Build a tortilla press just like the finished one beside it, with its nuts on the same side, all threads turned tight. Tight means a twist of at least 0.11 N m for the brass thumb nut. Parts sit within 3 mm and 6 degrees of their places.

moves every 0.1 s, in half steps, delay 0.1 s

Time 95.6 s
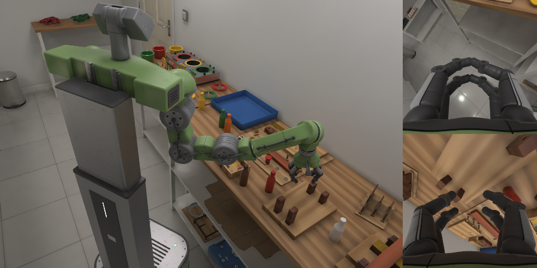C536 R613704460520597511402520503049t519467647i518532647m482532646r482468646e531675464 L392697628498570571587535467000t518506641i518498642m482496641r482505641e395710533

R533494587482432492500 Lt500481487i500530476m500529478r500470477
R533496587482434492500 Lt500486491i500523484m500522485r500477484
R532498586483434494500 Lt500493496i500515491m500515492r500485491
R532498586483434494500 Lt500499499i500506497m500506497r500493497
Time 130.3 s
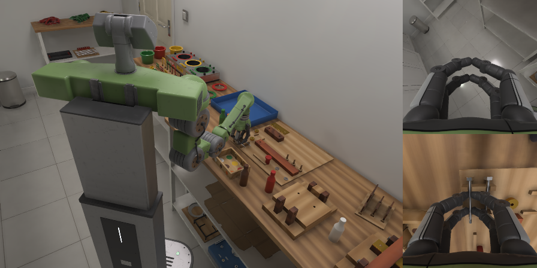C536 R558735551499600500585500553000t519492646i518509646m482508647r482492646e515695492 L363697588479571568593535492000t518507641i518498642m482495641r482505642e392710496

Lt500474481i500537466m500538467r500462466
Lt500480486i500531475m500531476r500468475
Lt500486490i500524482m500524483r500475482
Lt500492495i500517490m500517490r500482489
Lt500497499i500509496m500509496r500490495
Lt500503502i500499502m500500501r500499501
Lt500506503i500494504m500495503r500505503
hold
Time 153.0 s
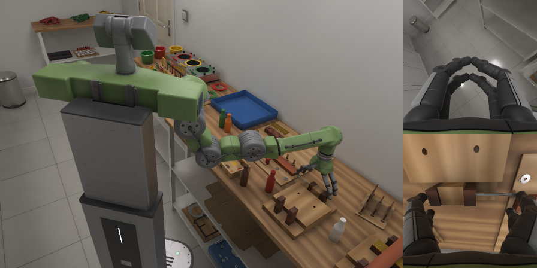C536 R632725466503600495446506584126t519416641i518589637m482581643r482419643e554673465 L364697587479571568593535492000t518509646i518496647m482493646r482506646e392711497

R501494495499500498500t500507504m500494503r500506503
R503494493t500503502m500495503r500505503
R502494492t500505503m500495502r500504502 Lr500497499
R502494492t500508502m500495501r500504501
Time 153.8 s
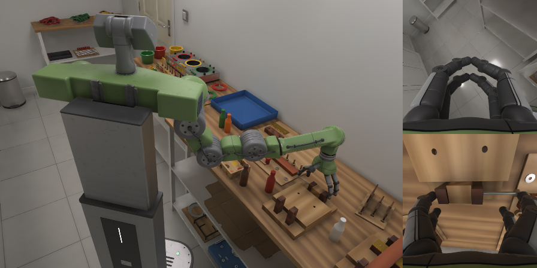C536 R634724464504600494446507584126t519432647i518590636m482568647r482432646e555672464 L364697587479571568593535492000t518508645i518495646m482494646r482507646e392711497

R502498492t500502500m500496500
R501498495497500499500t500501500
Rt500502500
hold
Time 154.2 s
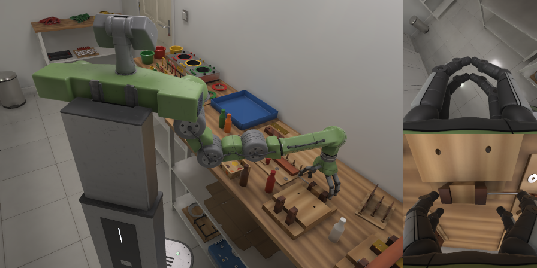C536 R634724463504600493446508584126t519434647i518590636m482564647r482436646e555672464 L364697587479571568593535492000t518508645i518495646m482494646r482507646e392711497

hold
Rt500501500
Rt500500501i500494503m500494501r500506501
Rt500504502i500489506m500488502r500512502
Rt500507502i500485507m500485502r500516502
Rt500507501i500487506m500488501
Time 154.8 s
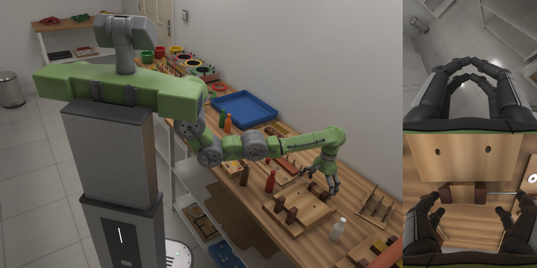C536 R634724463504600493446508584126t519437648i518585639m482556648r482443648e555672464 L364697587479571568593535492000t518508645i518495646m482494646r482507646e392711497

R495500503502500499500t500502500m500496501r500504501
R490502511503500501500t500496500i500492504m500508500r500492500
R490502511t500491499i500493504m500520499r500481499
R495500503t500493499i500492504m500518498r500483498 Li500504499
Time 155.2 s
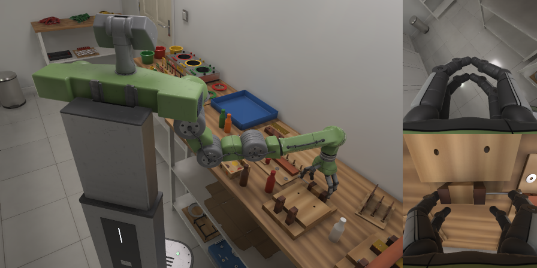C536 R633724464503600494446507584125t519435648i518576644m482554649r482446649e555672464 L364697587479570568593535492000t518508645i518495646m482494646r482507646e392711497

R501500497499500498500t500499499i500491503m500510498r500490498
R503498493t500503498i500493502m500504498r500496498
R502500492t500505499i500491501m500498499r500502499 Li500504498
R503500489m500497500
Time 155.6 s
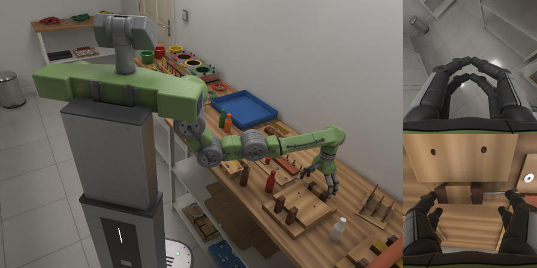C536 R633724464503600494446506584123t519433646i518572645m482568647r482433647e555672464 L363697588479571568593535492000t518509646i518496647m482494646r482507646e392711497

R502500492496500498500t500505501i500491503m500495501r500505501
Rt500508502i500486504m500490502r500510502
R498502497t500511502i500481505m500486503r500514503
hold
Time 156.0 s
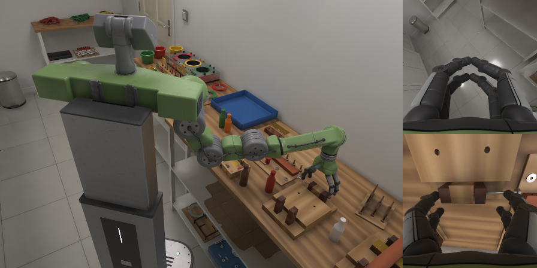C536 R634723463504600494446507584114t519439647i518569646m482560648r482441648e556672464 L363697587479571568593535492000t518509646i518496646m482494646r482507646e392711497

Rt500508501i500482504m500492501r500508501
Rt500494499i500498500m500510497r500489498
Rt500492499r500487497
R499508498t500494498i500502499m500509497r500492497
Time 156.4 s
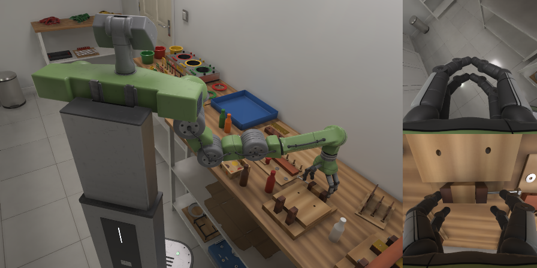C536 R634723463504600494446507584111t518437647i518564647m482559648r482441648e556672464 L363697587479571568593535492000t518509646i518496646m482494646r482507646e392711497

R500508496t500501500i500496500m500500499r500500499
R503506493t500504500i500494500r500503499
R502504492m500495500r500504500
R502504492496500498500i500491501
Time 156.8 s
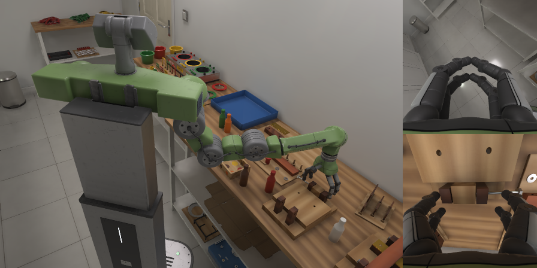C536 R634723462503600494446507584113t518438647i518567645m482559647r482441647e556672463 L363697587479571568593535492000t518509646i518496646m482494646r482507646e392711497

R502504492t500499500r500502500 Lr500496498
Rt500499500i500490502
Rt500505501i500488503m500493501r500507501
Rt500512502i500478504m500483501r500517501
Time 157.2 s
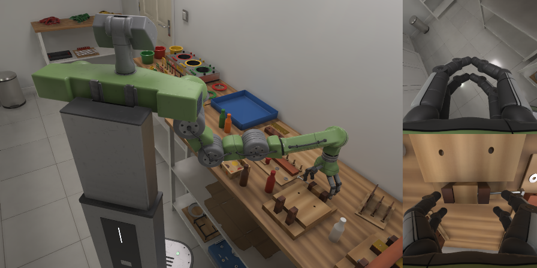C536 R635723462504600493446507584111t518438647i518565645m482556647r482444647e557671463 L363697587479571568593535492000t518509646i518496646m482493646r482506646e392711497

Rt500519501i500468502m500474499r500526499
Rt500517499i500467501m500478498r500523498
Rt500497498i500497500m500514499r500486499
Rt500499498i500499500m500516500r500484500
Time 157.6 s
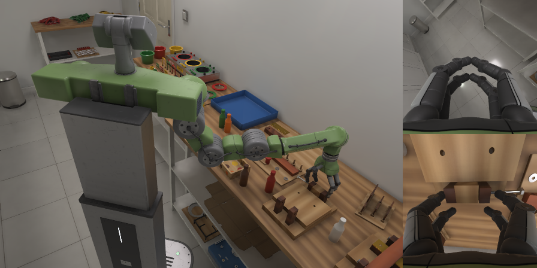C536 R635722461504600494446507584083t518450648i518548646m482532646r482468646e557671463 L363697587479571568593535492000t518509646i518496646m482493646r482506646e392711497

Rt500494499i500508500m500521500r500479500 Lr500497499
Rt500491500i500515501m500515500r500485500 Li500503499
Ri500518501m500512500r500488500
Ri500517500
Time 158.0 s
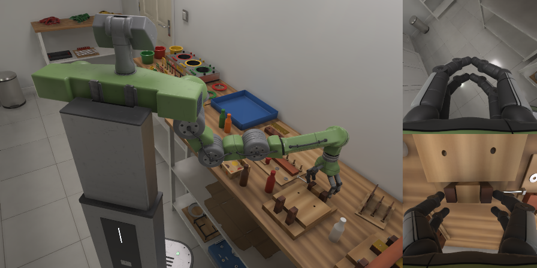C536 R635722461504600493446508584099t518441647i518555647m482557647r482443647e557671463 L363697587479571568593535492000t518509646i518496646m482494646r482507646e392711497

Rt500499500i500511498 Li500503498
Ri500506499
Ri500501500
Ri500498501
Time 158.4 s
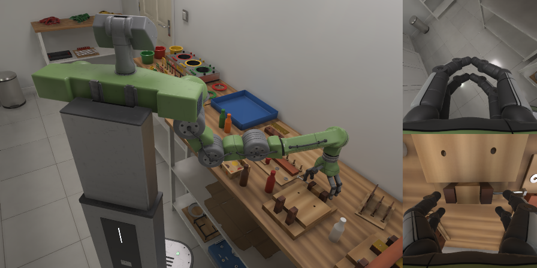C536 R635723461504600493446508584116t518439647i518571645m482561647r482439647e557671463 L364697587479570568593535492000t518509645i518495646m482494646r482507646e392711497

R498496501i500495501
R497484499i500493502
R499478498i500492502
R499478498i500494501
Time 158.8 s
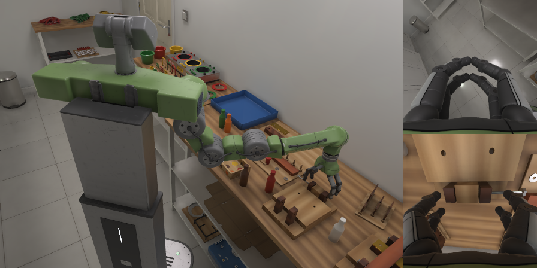C536 R635721461504600493446508584111t518438647i518565646m482561647r482439647e556670463 L364697587479571568593535492000t518508645i518495646m482494646r482507646e392711497

R497482499
Ri500498500
hold
hold
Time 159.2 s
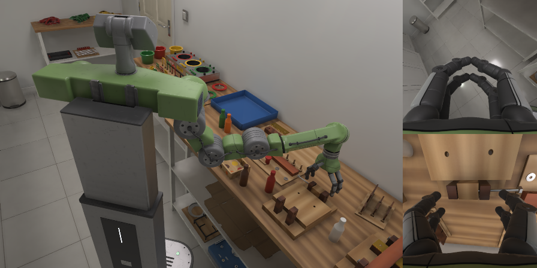C536 R635719461504600492446509584107t518439647i518562647m482561647r482439647e556669463 L364697587479571568593535492000t518508645i518495646m482494646r482507646e392711497

Li500504499
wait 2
R495500503t500496500i500504500m500505500r500495500
R492502507t500490500i500510500m500510500r500490500
R492502510502500499500t500485498i500515498m500515498r500485498
R492502510t500483495i500517495m500516495r500484495
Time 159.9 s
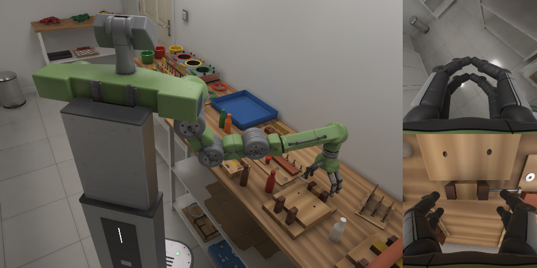C536 R634720463504600492446509584121t518431647i518569647m482569647r482431647e555670464 L364697587479571568593535492000t518509645i518496646m482494646r482507646e392711497

R490504511t500482491i500517491m500517491r500483491
R490504511501500502500t500484490i500516490m500516490r500484490
R492502510t500490493m500511492r500489492
R492502510503500501500
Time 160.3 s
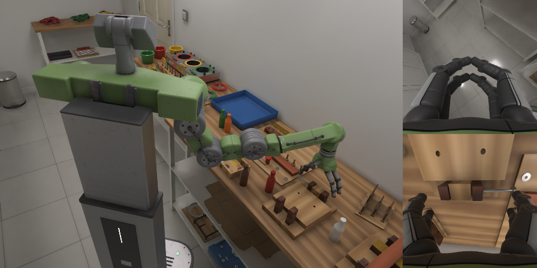C536 R633721465504600493446508584126t518410637i518588638m482588638r482412638e554671465 L364697587479571568593535492000t518509645i518496646m482494646r482507646e392711497

R492502510t500499499i500502498
R490502511
R492502510
R491502508501500502500
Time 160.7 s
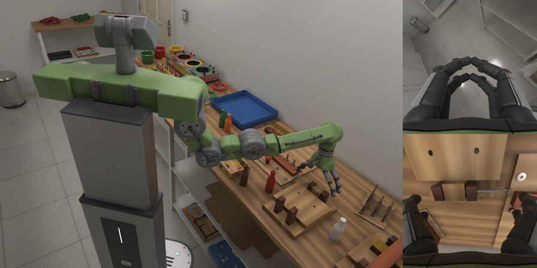C536 R631721468504600494446507584126t518408635i518592635m482592635r482408635e553672466 L364697587479571568593535492000t518509645i518496646m482494646r482507646e392711497

R493502504
hold
hold
hold
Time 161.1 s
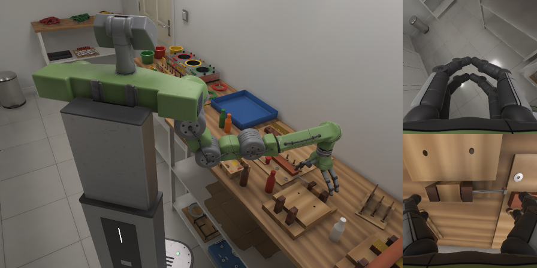C536 R631722469503600495446506584126t518408635i518592635m482592635r482408635e553673466 L364697587479571568593535492000t518509645i518496646m482494646r482507646e392711497

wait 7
R498510497
R498524497
R498530497
R500526496502498499500t500504502i500497502m500498502r500502502
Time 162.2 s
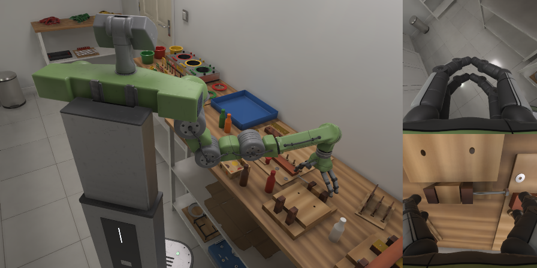C536 R631726468503600495446506584126t518408635i518592635m482592635r482408635e553675466 L364697587479571568593535492000t518509645i518496646m482494646r482507646e392711497

Ri500496502m500496502r500503502
Rt500507504i500491505m500492505r500508505
R498492497t500503503i500496503m500496503r500504503
R498492497t500502502m500498502r500503503
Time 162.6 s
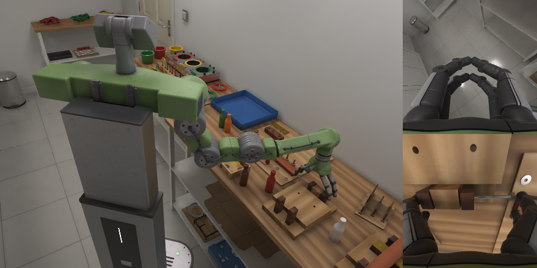C536 R631728468503600495445506583126t518413638i518586638m482587638r482413638e553676465 L364697587479571568593535492000t518509645i518496646m482494646r482507646e392711497

R500492496t500496498i500499502m500498502r500503502
R501492497497500499500i500497502m500496503r500504503
R500492496t500497498i500496503m500496503r500505503
R500492496t500503502i500498501m500499501r500501501
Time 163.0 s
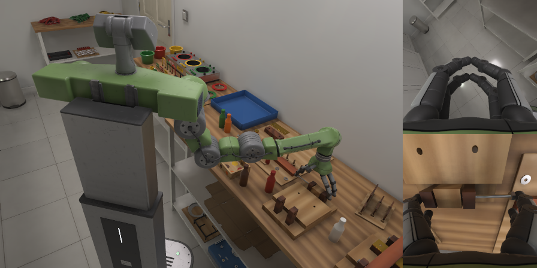C536 R631727467503600494445507583126t518410637i518584640m482584641r482416641e553675465 L364697587479571568593535492000t518509645i518496646m482494646r482507646e392711497

R500492496t500508504i500493503m500494502r500506502
R500492496t500506505i500496503m500495503r500504503
R500492496t500505503i500497502
R500492496t500504503i500498502
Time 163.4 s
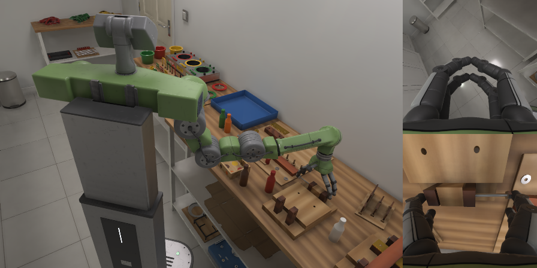C536 R632726467503600494445507583126t518416641i518580643m482579643r482421643e554674465 L364697587479571568593535492000t518509645i518496646m482494646r482507646e392711497

Rt500501500i500499500m500501500
Rt500504502i500493503m500494502r500507503
R497496499t500502501i500499501m500499500r500501500
Ri500498501m500496502r500503501
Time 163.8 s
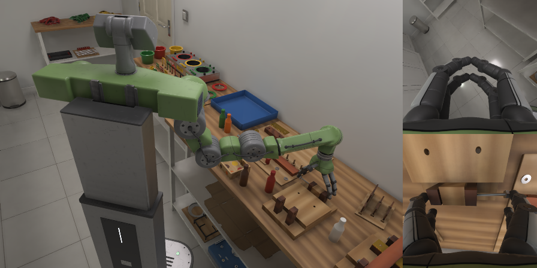C536 R632725466503600494445507583126t518420643i518576645m482576645r482424646e554674465 L364697587479571568593535492000t518509645i518496646m482494646r482507646e392711497

Rt500501501i500502499m500503499r500497498
hold
hold
R500496496t500505502i500499501m500498501r500501501
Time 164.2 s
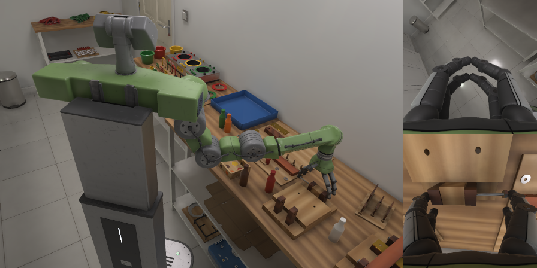C536 R632725466503600494445507583126t518421644i518577644m482577645r482423645e554674465 L364697587479571568593535492000t518509645i518496646m482494646r482507646e392711497

R502492492i500498501r500502501
R504492491499500498500t500508503i500492503m500491503r500508503
R504494491t500508503i500491503m500490503r500509503
R502496492t500511504i500486505m500485505r500514505
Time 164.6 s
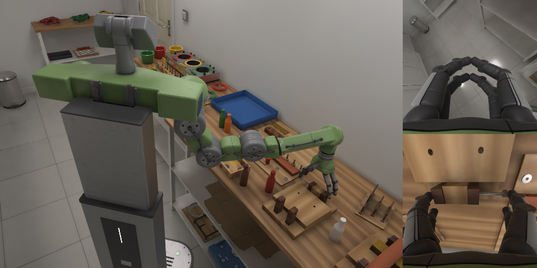C536 R633724465504600494445507583126t518428647i518573646m482572647r482427646e554673465 L364697587479571568593535492000t518509645i518496646m482494646r482507646e392711497

R502496492t500496500i500498500m500499500r500502500
R502498492t500495499i500498499m500499499r500501499
R500500493499500498500t500495498r500499498
R500498496t500498499i500498499r500501499
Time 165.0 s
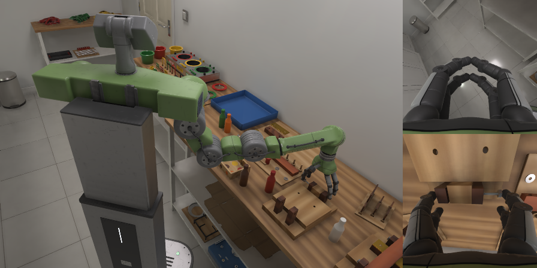C536 R634724464504600493445508583123t518428647i518567647m482566648r482434647e555673464 L364697587479571568593535492000t518509645i518496646m482494646r482507646e392711497

Rt500501500i500499500m500501500r500499500
Rt500505501i500493501m500494501r500506501
Rt500503499i500499499m500500499r500501499
Rt500505499i500499499m500499499r500502499
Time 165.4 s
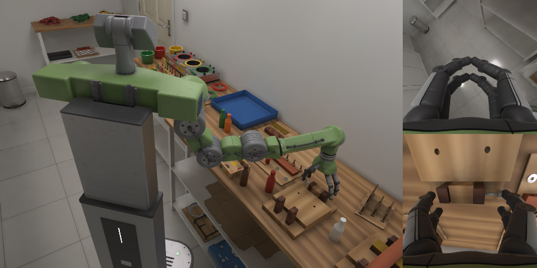C536 R634724464505600493445508583117t518430648i518563647m482564648r482436648e555673464 L364697587479571568593535492000t518509645i518496646m482494646r482507646e392711497

Rt500505499i500502499
Rt500503501i500496501m500497501r500503501
Rt500502500i500499500m500499500r500501500
R498498497t500502501i500496501m500497501r500503501
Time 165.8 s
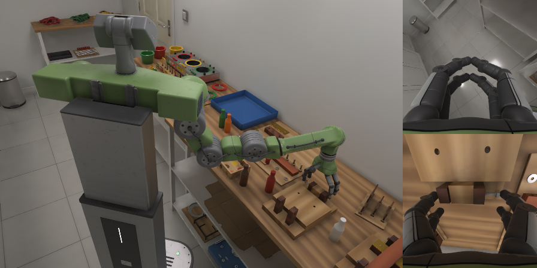C536 R634724464505600493445508583111t518435647i518562647m482563647r482438647e555673464 L364697587479571568593535492000t518509645i518496646m482494646r482507646e392711497

R500498496t500508501i500489501m500490501r500511501
R500498493t500504500i500496500m500497500r500503500
R502498492497500499500t500503499i500497499m500499499r500502499
R502498492t500496499i500501499m500499499r500500499
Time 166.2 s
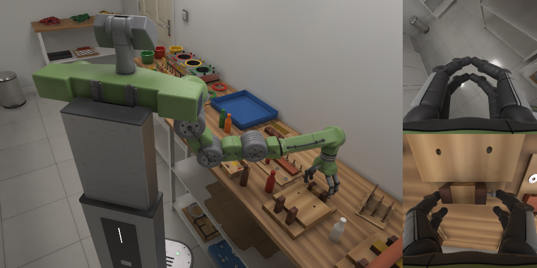C536 R635724462505600492445509583100t518440647i518556647m482558648r482443647e555673464 L364697587479571568593535492000t518509645i518496646m482494646r482507646e392711497

Rt500504500i500492500m500493500r500508500
Rt500502500i500501500m500500499r500501500
Rt500505500i500497500m500498500r500503500
Ri500504500m500502500r500497500
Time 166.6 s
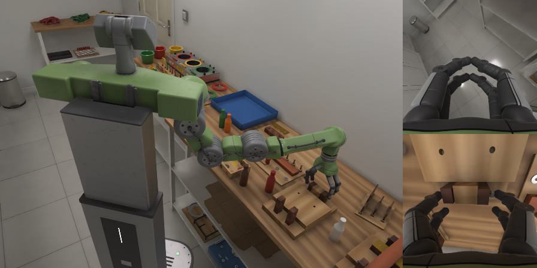C536 R635724462505600492445509583096t518442647i518554647m482555647r482447647e556673464 L364697587479571568593535492000t518509645i518496646m482494646r482507646e392711497

Ri500502500m500501500
hold
Rt500498500i500504500m500503500r500496500
Rt500495500i500506500m500506500r500494500
hold
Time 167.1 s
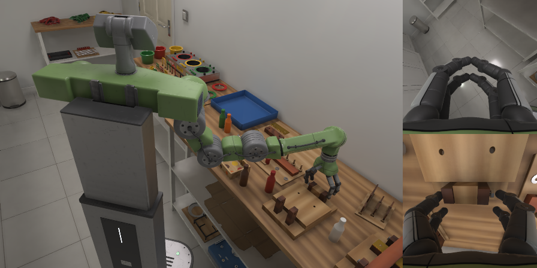C536 R635724462505600492445509583101t518442647i518558647m482558647r482442647e556673464 L364697587479571568593535492000t518509645i518496646m482494646r482507646e392711497

hold
Rr500498499
hold
R499496498
R497486499
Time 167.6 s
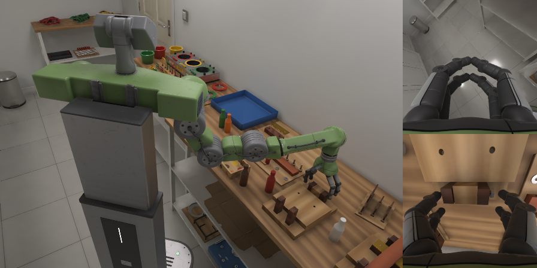C536 R635724462505600492445509583106t518439647i518561647m482561647r482438646e556673464 L364697587479571568593535492000t518509645i518496646m482494646r482507646e392711497

R497476499
R497474499
R499478498
R498486497
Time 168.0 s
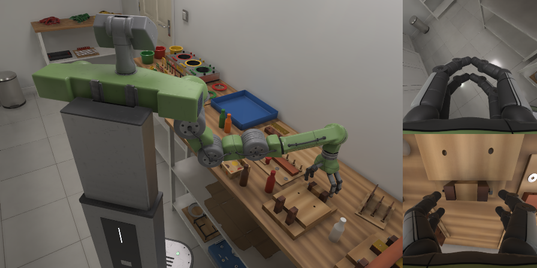C536 R635720462505600492445509583106t518439647i518561647m482561647r482438646e556670464 L363697587479571568593535492000t518509645i518496646m482494646r482507646e392711497

hold
R497498499
hold
hold
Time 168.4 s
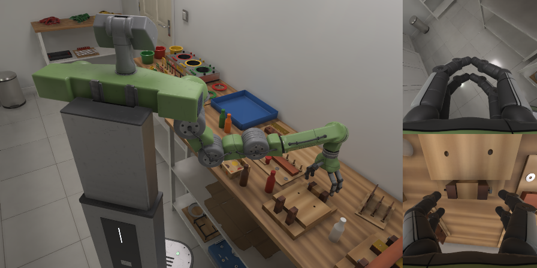C536 R635719462505600492445509583106t518439647i518561647m482561647r482438646e556670464 L364697587479571568593535492000t518509645i518496646m482494646r482507646e392711497

hold
R498486497
R498476497
R497480499
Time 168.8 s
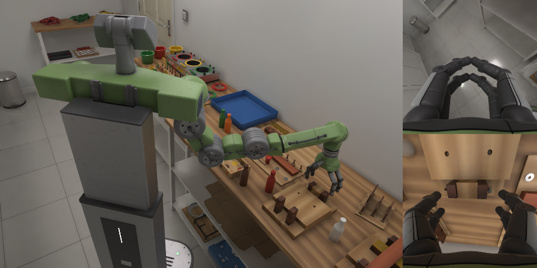C536 R635717462505600492445510583106t518439647i518561647m482561647r482438646e556669464 L364697587479571568593535492000t518509645i518496646m482494646r482507646e392711497

hold
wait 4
Rt500498500i500502500m500502500r500498501
Rt500494500i500506500m500506500r500494501
Rt500490500i500510500m500510500r500491501
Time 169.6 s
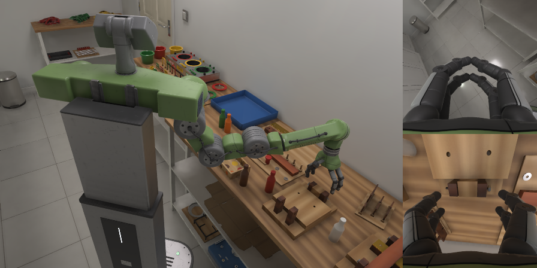C536 R635716462505600492445509583109t518437647i518562647m482563647r482437647e556668464 L364697587479571568593535492000t518509645i518496646m482494646r482507646e392711497

Rt500490500i500511500m500510500r500491500
hold
hold
hold
